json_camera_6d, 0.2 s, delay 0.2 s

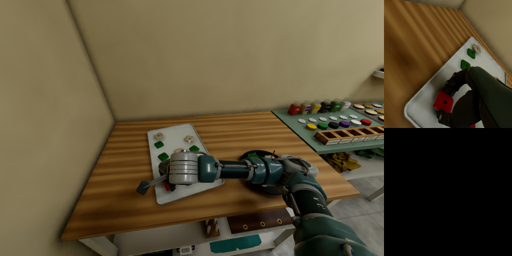R -86 207 539, 1 80 60, -51 -51 69, 33, tips 15 23 124, 24 71 125, 7 71 125, -9 40 61, -21 39 55. Base. Head -14 37. Camera 1373, 0 -79 -61
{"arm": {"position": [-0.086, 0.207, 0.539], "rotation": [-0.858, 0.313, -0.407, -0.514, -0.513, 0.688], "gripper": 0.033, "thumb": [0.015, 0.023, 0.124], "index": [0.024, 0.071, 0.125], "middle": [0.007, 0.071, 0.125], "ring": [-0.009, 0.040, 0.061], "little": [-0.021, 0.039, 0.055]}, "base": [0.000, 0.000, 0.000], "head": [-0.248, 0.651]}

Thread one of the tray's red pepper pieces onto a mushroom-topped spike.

{"arm": {"position": [-0.044, 0.166, 0.512], "rotation": [-0.858, 0.313, -0.408, -0.514, -0.513, 0.687], "gripper": 0.019, "thumb": [0.016, 0.029, 0.123], "index": [0.023, 0.067, 0.125], "middle": [0.007, 0.067, 0.124], "ring": [-0.010, 0.041, 0.059], "little": [-0.021, 0.040, 0.053]}, "base": [0.000, 0.000, 0.000], "head": [-0.247, 0.651]}
